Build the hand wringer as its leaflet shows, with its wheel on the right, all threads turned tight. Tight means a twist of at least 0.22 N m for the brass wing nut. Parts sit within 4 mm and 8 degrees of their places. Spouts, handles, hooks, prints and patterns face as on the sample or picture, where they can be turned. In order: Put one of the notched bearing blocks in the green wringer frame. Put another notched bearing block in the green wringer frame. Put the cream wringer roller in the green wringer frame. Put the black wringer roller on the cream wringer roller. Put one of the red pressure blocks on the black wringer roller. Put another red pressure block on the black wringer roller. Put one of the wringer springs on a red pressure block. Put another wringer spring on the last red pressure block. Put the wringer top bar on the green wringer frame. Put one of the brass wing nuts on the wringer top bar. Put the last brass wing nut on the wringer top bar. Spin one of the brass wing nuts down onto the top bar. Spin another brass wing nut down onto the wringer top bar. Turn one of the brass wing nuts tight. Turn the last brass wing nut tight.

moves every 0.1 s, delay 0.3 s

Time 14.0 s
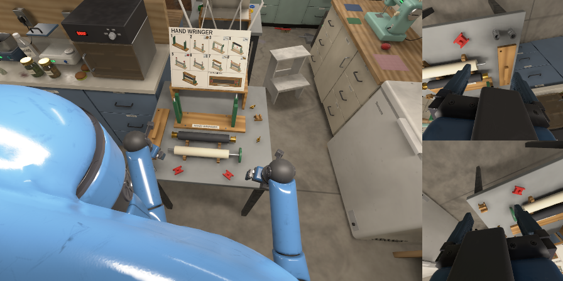C557 R551685323497597525404490526094e556651232 L436685355494593536408481534094e463652261 E528557

hold
R502499501501502501500 L501499500500502501500
R504497504501505501500 L503497500500505502500
R509494508502511503500 L506494500500510503500
R515490512505517505500 L509491501500517505500
R520486517506523507500 L511490502500523508500
R524483520506527509500 L514490502500527509500
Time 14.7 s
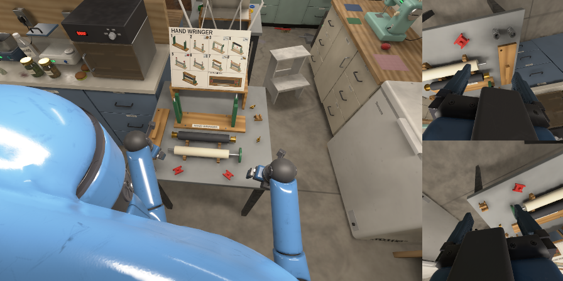C557 R553685324497596526406488531094e556651232 L437684355494593536411479540094e463652261 E528557

R526482521506529510500 L516491502501529510500
R526482522506530511500 L516492502501530511500
R526482522506529512500 L515495502501530511500
R526481522505529513500 L515497502501529510500
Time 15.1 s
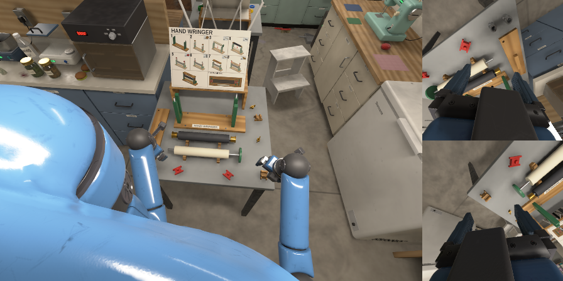C557 R562678332497593536425474561094e557651236 L443680356496592538434469568094e463652260 E528557

R526481521504529514500 L516499501501529511500
R526481521504528514500 L516501501502530511500
R526481521504528514500 L515504502502530511500
R527480521503528515500 L515505502502529512500
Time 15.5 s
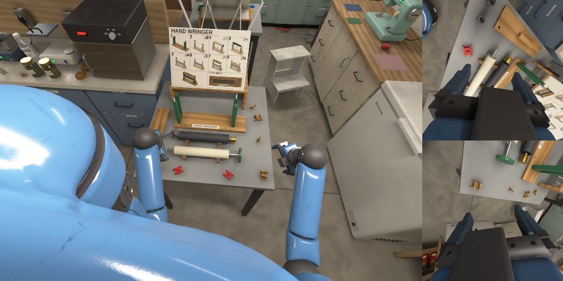C557 R573670342497590544466457584094e561649243 L450678357499591541477460589094e463652259 E528557

R526480521503528516500 L516506502502529512500
R525480521503527517500 L516508502503529512500
R525480521503526518500 L515509502503529512500
R526480520502526519500 L515508501503529512500
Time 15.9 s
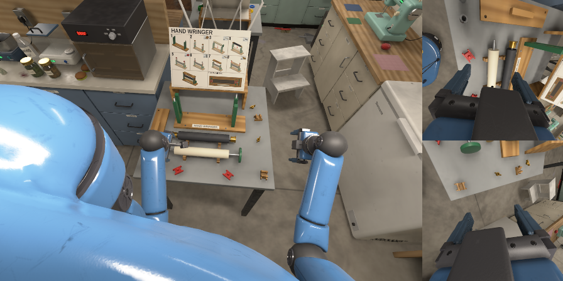C557 R586661353497586551521451585094e567645254 L458680358502590544531458585094e462651256 E528557

R525480520502526519500 L516508502503528513500
R524480520502525520500 L516509502504528513500
R524480520502524521500 L515509502504529513500
R524479520502524521500 L515509501504528513500
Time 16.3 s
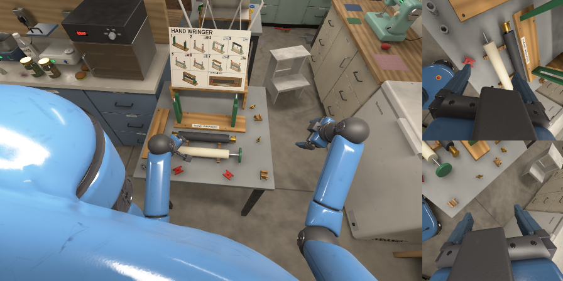C557 R596653361494584554560459569094e572640261 L464684359504589546568464564094e461651254 E528557

R522481518502521520500 L516509501504528513500
R519484515501518519500 L515509501504528514500
R514487511500514514500 L514508502504526513500
R508491508500508509500 L512507501503522511500
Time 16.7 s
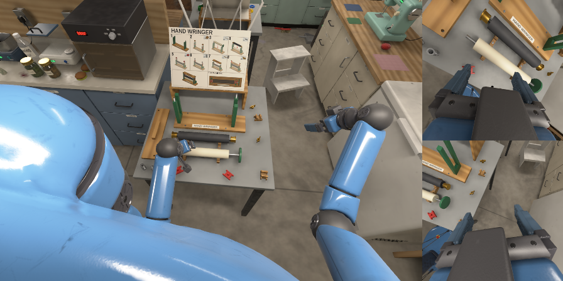C557 R608643371488579560592486537094e582631271 L471689360507587549596480521094e459651252 E528557

R504495504501504505500 L509505501503516508500
L506504501502510505500
L502502500501506503500
hold
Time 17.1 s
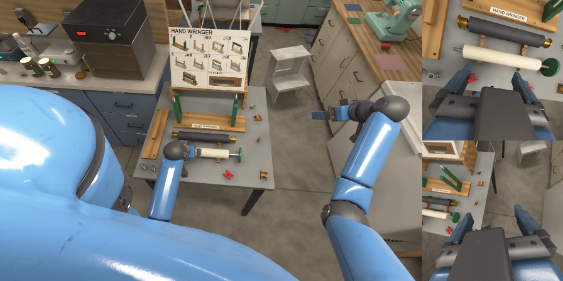C557 R612639375485577562597501523094e586627274 L476692360509586550599496489094e458651253 E528557

hold
hold
R500501500
R500502500 L500499500
R500504500e500505500 Le500505501
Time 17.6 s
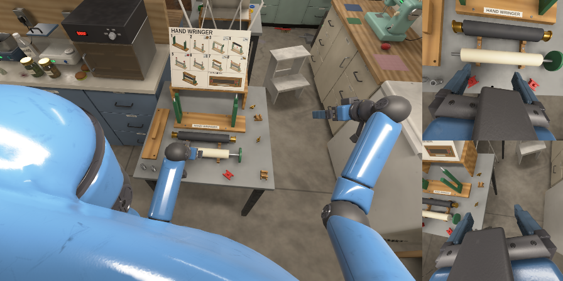C557 R612639375485576563597501522094e586627274 L477692361509586551598500481094e458651252 E528557

R500507500e500508501 Le500509501
R500509500e500510501 Le500511501
R500510500e500511500 Le500512502
R500513500e500513500 Le500514502
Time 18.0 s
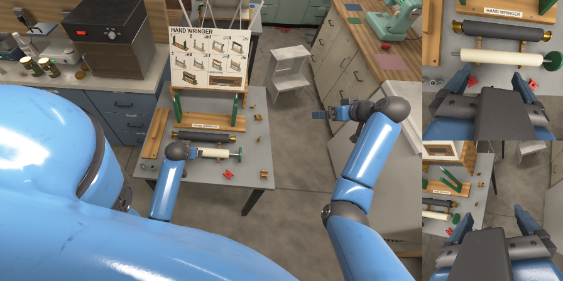C557 R612639375485577563597501522094e586627274 L477691361509586551598500482094e458650253 E528557

R500515499e500515500 Le501516503
R500516499e500517500 L500499500e501518504
R500517500e500518501 Le501519505
R500518500e500519501 Le501520506
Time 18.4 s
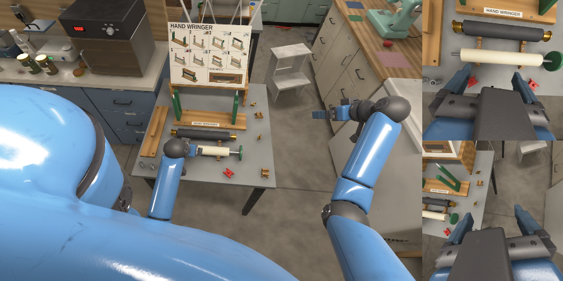C557 R612639375485577563597501522094e586626274 L477686361509585551598500482094e458650253 E528557

R500519500e500520500 Le501521507
R500520500e500520500 Le501521508
R500521500e500520500 Le502521508
R499522500e499521500 Le502521509
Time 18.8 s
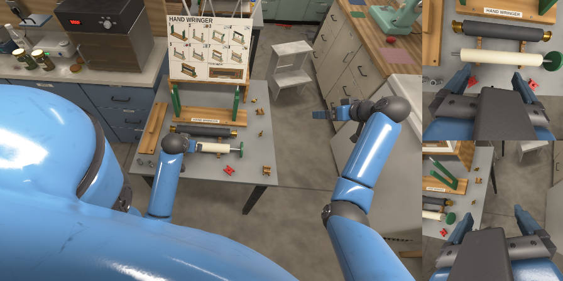C557 R612639375485577563597501522094e586626274 L477677361509586551598500482094e458650255 E528557

R499521500e499521500 Le502521510
R500521500e500520500 Le502521511
R500520500e500520500 Le502521511
R500520499e500520500 Le502521512
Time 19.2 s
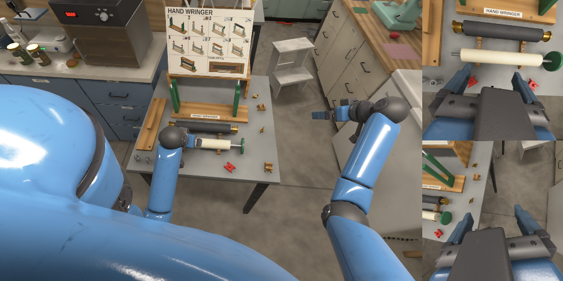C557 R612640375485577562597501522094e586626274 L477668361509586551598500482094e459650259 E528557

R500519499e500520500 Le502521513
R500517500e501519501 Le503521514
R500515500e501518502 Le503521515
R500514500e501517501 L500500500e503518514
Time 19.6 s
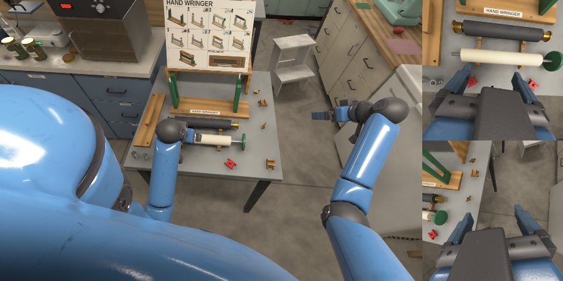C557 R612641375485577562597501522094e586627274 L477659361509585551598500482094e460651264 E528557

R500513500e500514501 Le502514511
R500511500e500511500 Le502511509
R500509499e500509500 Le501509507
R500507499e500507500
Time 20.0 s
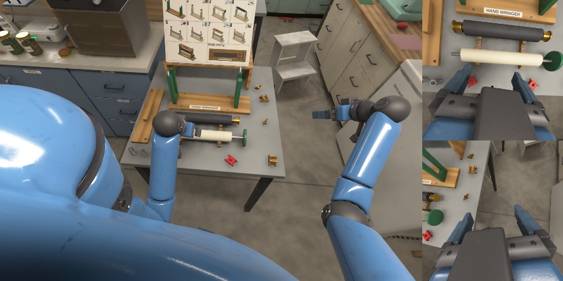C557 R612639375485576563597501522094e586627274 L477651361509585551598500482094e461651270 E528557

R500505500e500505500 L500501500
hold
hold
hold
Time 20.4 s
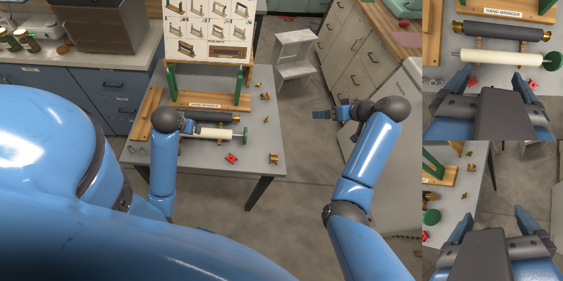C557 R612639375485577563597501522094e586627274 L477647361509585551598500482094e461652274 E528557

hold
R500495499 L505502498500500499460
R500488499 L511504496501500499500
R500476500 L520508492502500498500
R500466500 L529511488502500497500
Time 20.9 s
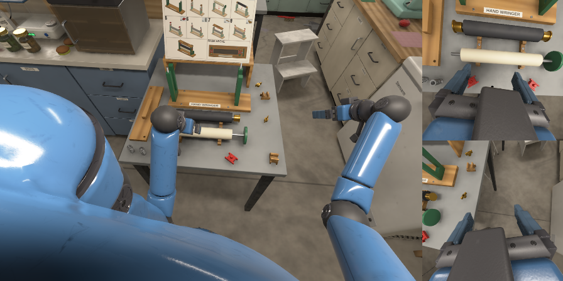C557 R612638375485577563597501522094e587627275 L478647360510585551598500482094e461652273 E528557

R500456500 L538513485502500496500
R500451500 L544514483503501496500
R500448500 L546513482503501496500
R499449500499500500500 L547512482502501496500
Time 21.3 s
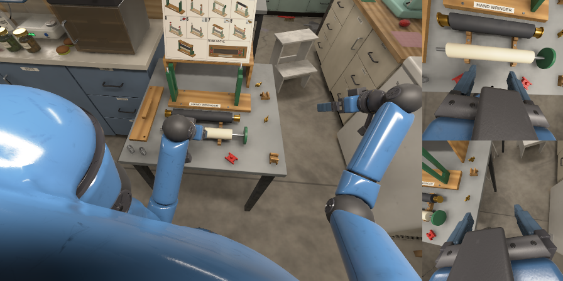C557 R612624375485576563597501522094e589622279 L491652356513584553598497482057e459652266 E528557

R499455500 L548511482502501496500
R500463500 L548509481501500496500
R500474500 L548507481501500496500
R500484500 L549506482501501496500
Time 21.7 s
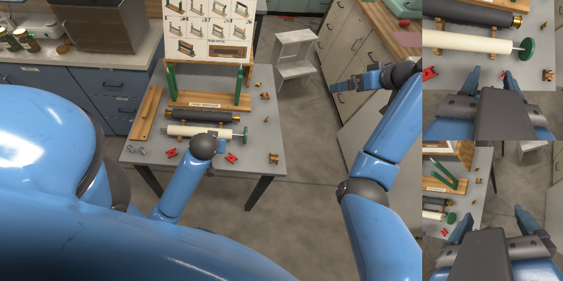C557 R612604375485577562598501522094e592613285 L509657349517581556598493481054e456652264 E528557

R500493500 L549506482502501497500
L548506481503500498500
L547506482504499500500
L547505483506498501500
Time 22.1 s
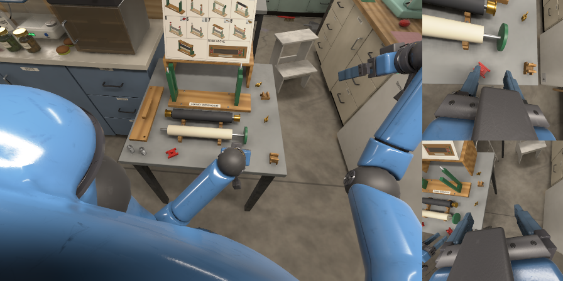C557 R612594375485577562598501522094e594606289 L531660341521579558597488481054e458652268 E528557

L546505483509497503500
L544506485511497504500
L537510493510497504500
L528513503508498504500
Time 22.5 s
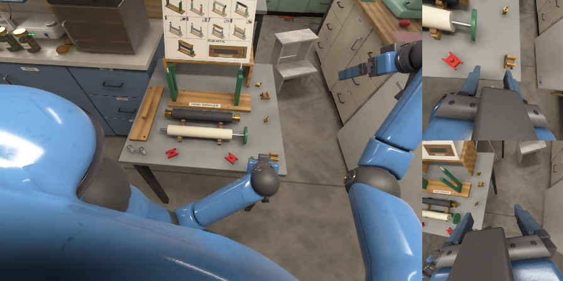C557 R612594375485577562598501522094e594606289 L552663333519574565598491482054e469652272 E528557

L516512508504499502500
L505509508
L500504505
hold
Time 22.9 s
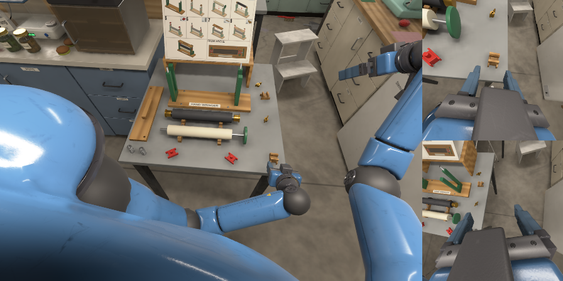C557 R612594375485577562598501522094e594606289 L566668332511565576599500486054e483649274 E528557

R500499499
L500500500
L500500500501500500500
hold
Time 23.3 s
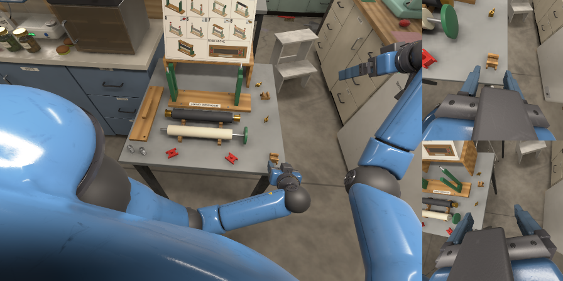C557 R612594375485577562598501522094e594606289 L567669334511565575599499486054e484649274 E528557

L500501502
L500504505
L501508510
L502513516500500501500
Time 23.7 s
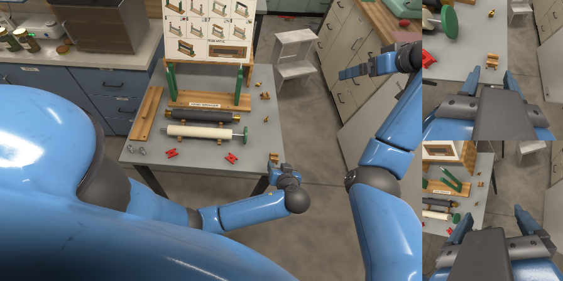C557 R612594375485577562598501522094e594606289 L567670334511564576599500486054e484649274 E528557

L502515519
L502514518
L502511514
L501508510
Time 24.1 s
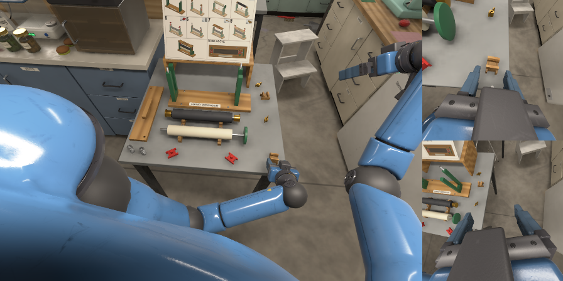C557 R612594375485577562598501522094e594606289 L568675340510564576599501486054e485649276 E528557

L501505506
hold
hold
L500500500
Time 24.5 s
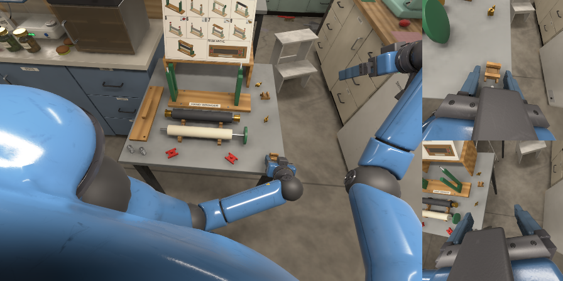C557 R612594375485577562598501522094e594606289 L568679345510564576599501486054e486648277 E528557

hold
L500500500500500500473
hold
hold
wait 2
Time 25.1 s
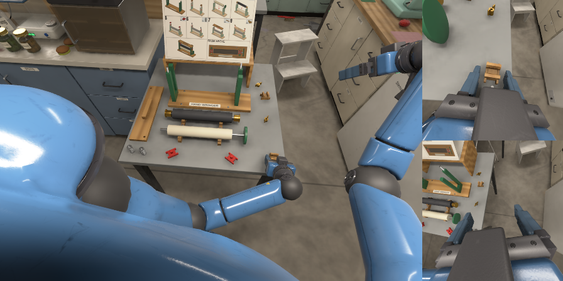C557 R612594375485577562598501522094e594606289 L569679346510564576599500486054e486648277 E528557

hold
hold
L499499500500500500493
L499499500500500500504
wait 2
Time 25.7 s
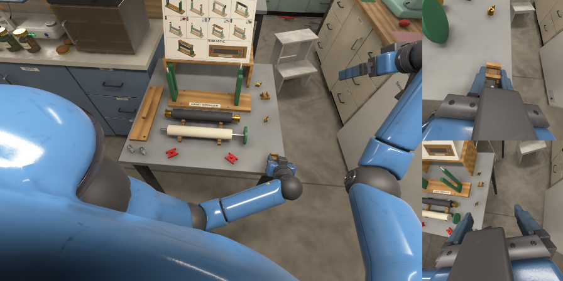C557 R612594375485577562598501522094e594606289 L569679346511564576599500486031e486648277 E528557

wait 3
L500494499
L500487500
L496478503499501499500
L489470508498501498500
L480467516496501497500
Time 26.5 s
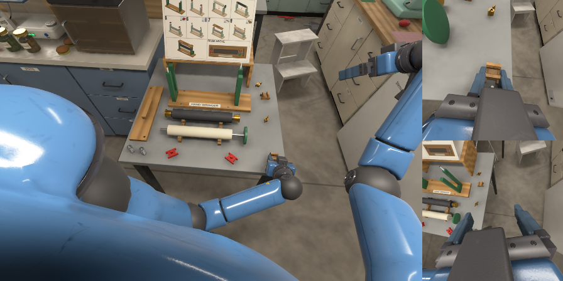C557 R612594375485577562598501522094e594606289 L568678345510564576599500486031e486648277 E528557

L471469522493502496500
L467470525492502495500
L467471526493502495500
L466474527494501496500
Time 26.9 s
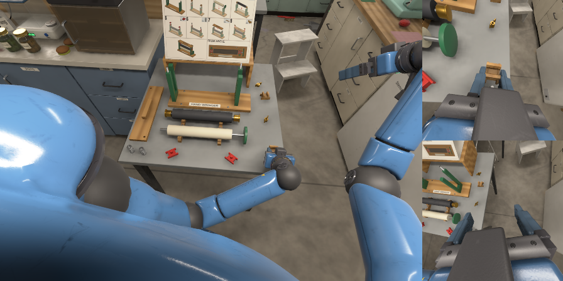C557 R612594375485577562598501522094e594606289 L564666349514567573599497484031e484649278 E528557

L464476529495501498500
L463478530497500499500
L462480530498500500500
L461482531499499501500
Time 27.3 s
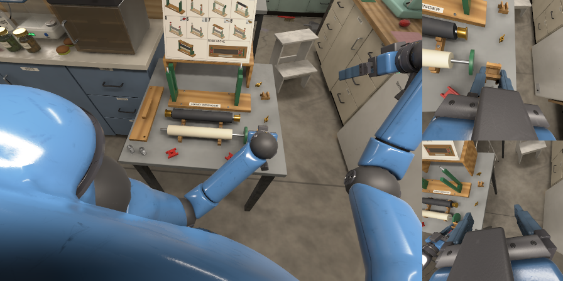C557 R612594375485577562598501522094e594606289 L549654360521573565598488482031e479649282 E528557

L460484531499498501500
L459486532500498502500
L459487532
L459488532501498503500
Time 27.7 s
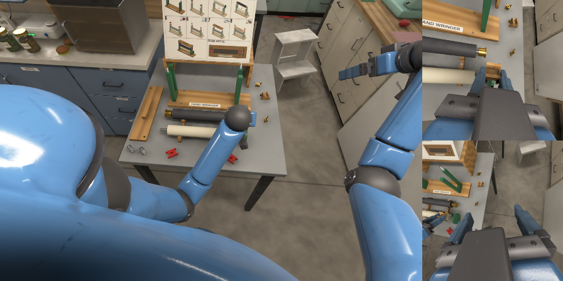C557 R612594375485577562598501522094e594606289 L532645374522576562597486482031e477649289 E528557

L459489532502498504500
L459488533502498503500
L458488533502498503500
L458488533502498503500
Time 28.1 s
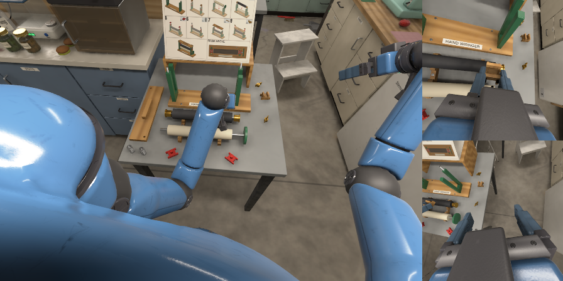C557 R612594375485577562598501522094e594606289 L513639388518576562598489484031e475647297 E528557

L459488533503497503500
L459486533504497503500
L459486532504498502500
L459486532504499501500
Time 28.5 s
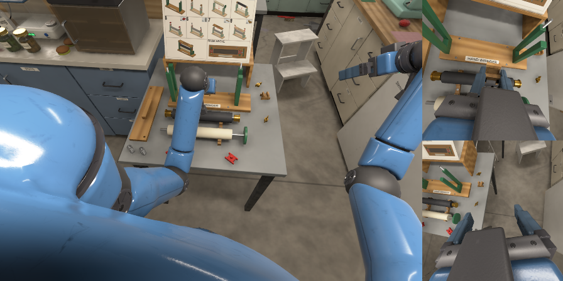C557 R612594375485577562598501522094e594606289 L495634403513575565599494487031e471643307 E528557

L460485532505499501500
L460483532506498501500
L461483531506498501500
L465486528505499500500
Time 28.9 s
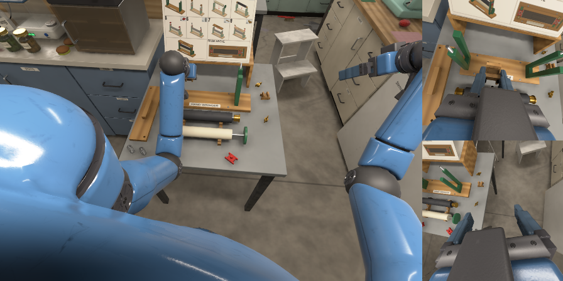C557 R612594375485577562598501522094e594606289 L474628419509571570599498489031e463637319 E528557

L471490523505499500500
L483499514
L493506505
L498505501
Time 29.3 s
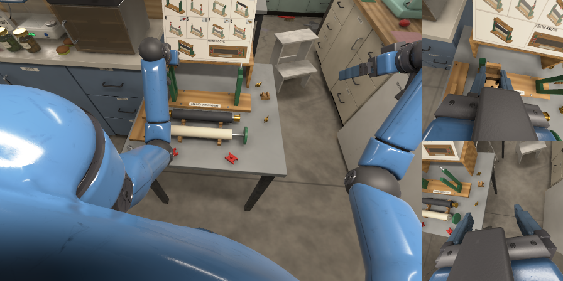C557 R612594375485577562598501522094e594606289 L459622431507566575600499491031e458633325 E528557

hold
hold
hold
L500505499
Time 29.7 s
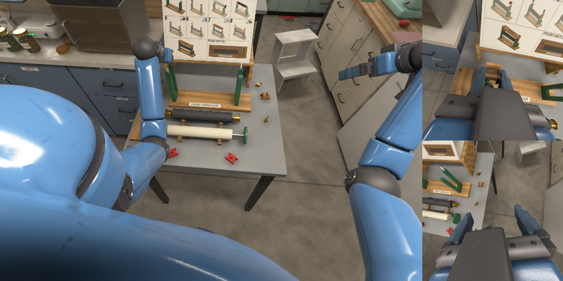C557 R612594375485577562598501522094e594606289 L454623435507564576600500492031e456632326 E528557

L499510499
L499512499
L499513500
L499512500
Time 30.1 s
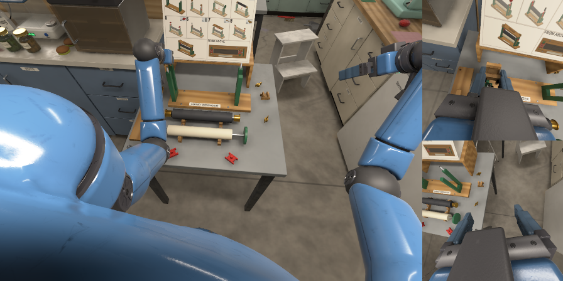C557 R612594375485577562598501522094e594606289 L454624435507564576600500492031e456633325 E528557

L500511499
L500510499
L500510500
L500516500
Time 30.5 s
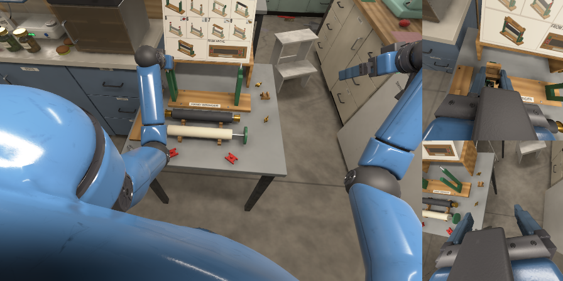C557 R612594375485577562598501522094e594606289 L454630435507564576600500492031e456635323 E528557

L500522500
L500527500
L500530500
L500532499
